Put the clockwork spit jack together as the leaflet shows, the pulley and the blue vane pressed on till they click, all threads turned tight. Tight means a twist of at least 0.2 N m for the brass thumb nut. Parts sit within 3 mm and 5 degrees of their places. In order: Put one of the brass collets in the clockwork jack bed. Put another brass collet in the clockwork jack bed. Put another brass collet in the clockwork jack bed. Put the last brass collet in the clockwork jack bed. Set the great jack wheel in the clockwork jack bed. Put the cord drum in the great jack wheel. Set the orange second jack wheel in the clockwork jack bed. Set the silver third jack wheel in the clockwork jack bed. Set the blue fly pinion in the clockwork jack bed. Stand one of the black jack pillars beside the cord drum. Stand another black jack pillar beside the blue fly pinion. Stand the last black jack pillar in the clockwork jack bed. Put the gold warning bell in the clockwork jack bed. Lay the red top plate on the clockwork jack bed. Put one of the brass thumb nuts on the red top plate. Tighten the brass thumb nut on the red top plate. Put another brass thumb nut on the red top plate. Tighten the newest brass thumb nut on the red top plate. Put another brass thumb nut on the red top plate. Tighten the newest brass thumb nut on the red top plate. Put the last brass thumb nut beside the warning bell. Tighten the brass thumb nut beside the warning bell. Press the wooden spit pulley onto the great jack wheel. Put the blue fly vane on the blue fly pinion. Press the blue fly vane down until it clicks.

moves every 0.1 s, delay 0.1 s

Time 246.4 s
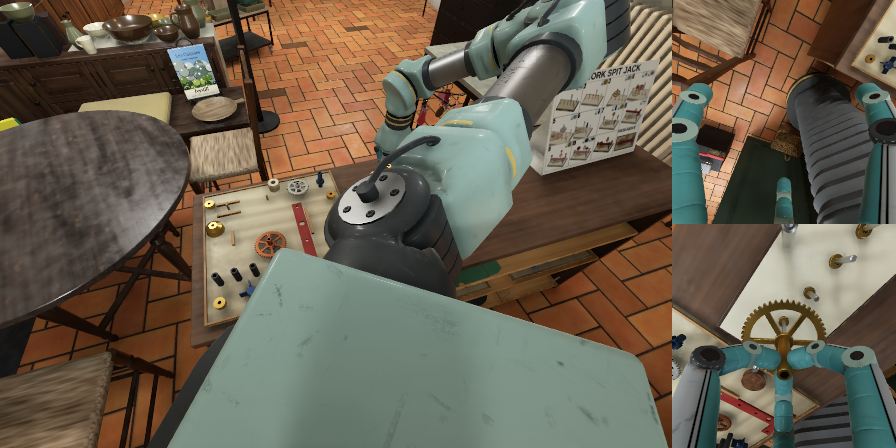C553 R536629393500600500548500412008t500488632i511506632m489506632e574530349 L384569258500600500534500594142t500582647i571459647m429459647e391517187 E429553

R501511497
R501511498
R500513499
R500517499e496513507
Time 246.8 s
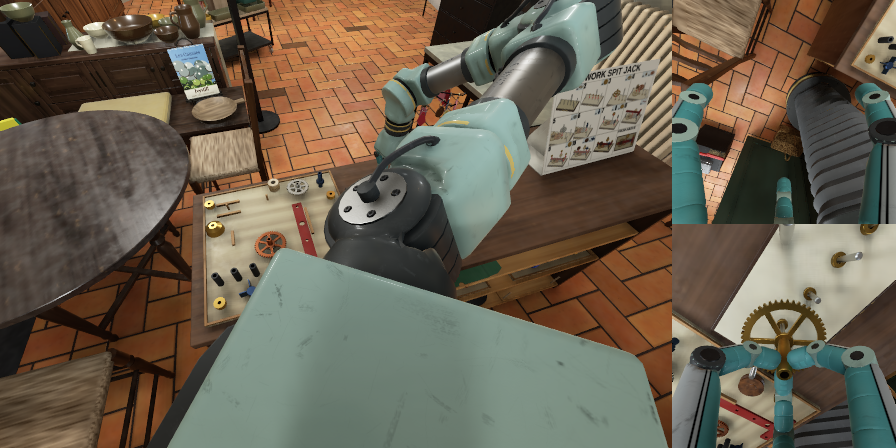C553 R536634393500600500548500412008t500488632i511506632m489506632e574532350 L384569258500600500534500594142t500582647i571459647m429459647e391517187 E429553

R500522499
R501524499
R501521498
R501516498
